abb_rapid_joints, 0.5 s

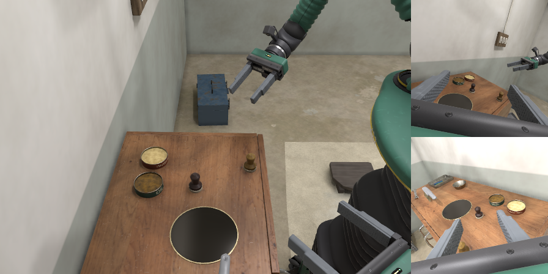R joints 33 37 9 120 86 61 25, 529 -150 195, 52 76 -40, 83 -56 1, 65. L joints 83 40 18 123 60 84 21, 373 337 254, 68 -73 -7, -73 -68 0, 110. Torso joints 619. Camera 504 747 767, 12 -77 -63, -99 -14 -1
T_ROB_R: MoveAbsJ [33.3,36.8,9.3,120.4,85.8,60.5,25.0], vmax, fine, tool0;
T_ROB_R: g_MoveTo 65.3;
T_ROB_L: MoveAbsJ [83.4,40.2,17.7,123.5,59.9,84.3,20.7], vmax, fine, tool0;
T_ROB_L: g_MoveTo 110.0;
Set_torso [619.2];

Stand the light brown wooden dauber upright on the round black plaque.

T_ROB_R: MoveAbsJ [22.0,32.8,11.0,130.1,96.1,38.0,23.1], vmax, fine, tool0;
T_ROB_L: MoveAbsJ [83.4,40.1,17.7,123.6,59.9,84.3,20.7], vmax, fine, tool0;
